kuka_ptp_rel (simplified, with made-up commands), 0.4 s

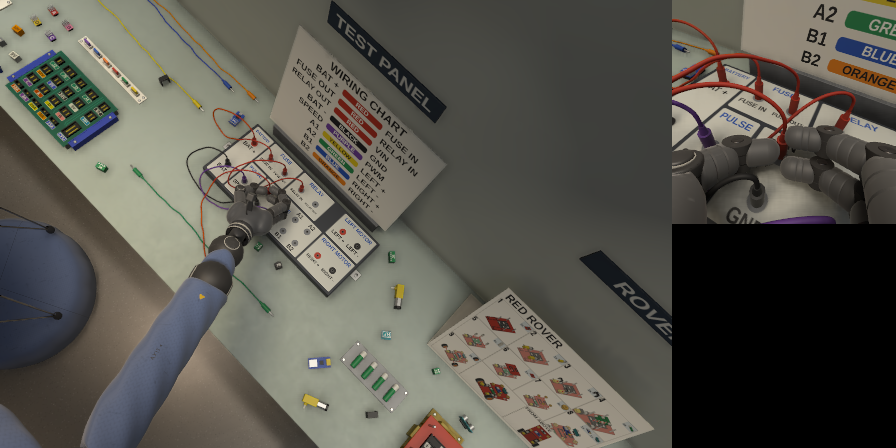R joints 74 67 -104 102 -5 -6 164, 875 -361 58, 71 47 -53, 59 -81 7, 2, tips 0 -16 159, 15 10 159, -15 8 159. Torso joints 719. Base. Camera 619 -747 1277, 28 17 -94, 83 -53 15

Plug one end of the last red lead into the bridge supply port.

PTP_REL {A1 2.56, A2 -1.56, A3 -0.96, A4 -0.88, A5 -6.86, A6 -0.96, A7 2.26}
GRIP(0.0)
